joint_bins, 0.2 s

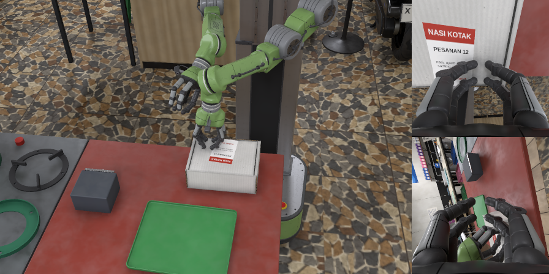R joints -14 -56 40 113 -26 -58 -116, 432 -244 183, 80 -32 -50, -47 19 -86, 16, tips 18 -16 146, 18 16 147, -18 16 146, -18 -16 147. L joints -37 13 43 40 145 113 -86, 494 -124 97, 3 -7 -100, 7 -99 7, 12, tips 18 15 147, 18 -13 146, -18 -13 146, -18 15 146. Torso joints 841. Base. Camera 1608 171 1179, -71 -20 -68, -23 97 -4

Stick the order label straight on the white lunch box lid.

128 128 128 128 128 128 128 32 128 128 128 128 128 128 128 128 128 128 128 128 130 129 127 127 128 128 126 30 128 128 128 128 127 128 128 128 128 128 128 128 128 128 128 128
